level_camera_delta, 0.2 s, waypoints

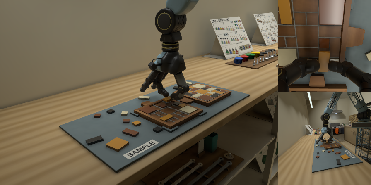R 103 329 824, -1 100 0, -64 -1 77, 14, tips 0 -22 158, 30 120 161, 0 16 160, -30 118 163. Camera 376, -1 35 94, 100 3 0

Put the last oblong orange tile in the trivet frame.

R501505500500496500486t500502499i500500500m500498499r500502499
